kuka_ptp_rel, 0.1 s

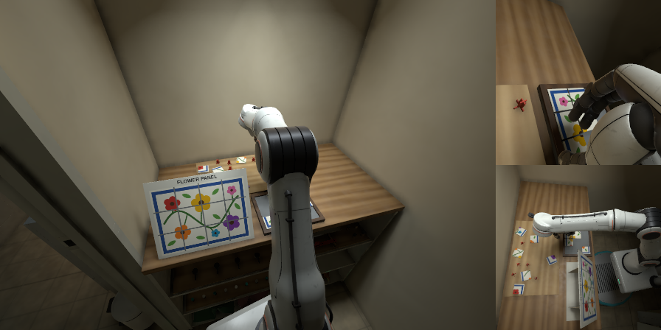R joints 15 28 81 -67 118 91, 543 -242 957, -3 4 -100, -79 -61 0, 46, tips 21 33 176, 34 100 178, 9 100 178, -14 57 94, -30 55 84. Torso joints 438. Base. Camera 21 122 1517, 72 -30 -62, -39 -92 0

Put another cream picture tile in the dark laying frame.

PTP_REL {A1 -0.57, A2 2.35, A3 -3.35, A4 -0.56, A5 -2.98, A6 -3.45}
GRIP(46.6)
